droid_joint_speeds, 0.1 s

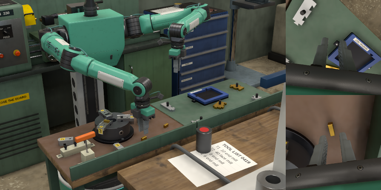R joints 93 3 -110 41 -73 79 -68, 781 -48 56, 0 1 -100, 97 24 1, 23. L joints 113 60 -106 117 -78 89 -88, 501 294 183, -1 0 -100, -59 81 0, 20. Torso joints 638. Camera 2175 -732 937, -82 40 -42, 45 89 -3

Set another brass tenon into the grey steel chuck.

[-0.07, 0.01, -0.02, 0.03, -0.04, -0.08, -0.05, 0.84, 0.00, 0.00, 0.00, 0.00, 0.00, 0.00, 0.00, 0.82, 0.001]
